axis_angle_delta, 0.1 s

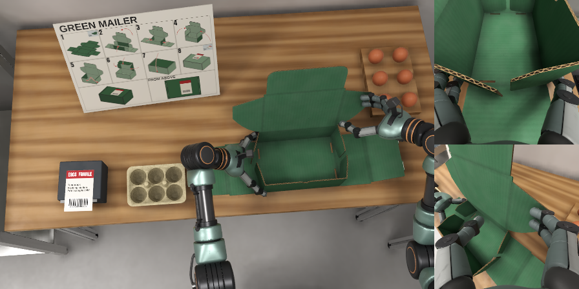R 686 -137 199, 56 58 -60, 65 -75 -12, 78, tips 0 -48 145, 12 47 147, -12 48 147. L 613 103 30, 1 -76 -65, -100 2 -5, 126, tips 0 86 139, 12 -89 136, -12 -82 142. Base. Camera 296 260 1322, 29 -3 -96, -9 -100 0

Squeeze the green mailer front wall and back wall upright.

right position: -2.4 -4.8 1.6; rotation: 0.26 0.96 -0.07 14.8; gripper: 7.8; thumb: 0.0 0.0 0.0; index: 0.0 0.0 0.0; middle: 0.0 -0.1 0.0
left position: 0.1 0.0 -0.2; rotation: 0.24 0.08 -0.97 0.5; thumb: 0.0 -1.2 0.5; index: 0.0 0.0 0.0; middle: 0.0 2.0 0.7
base: 0.0 0.0 0.0
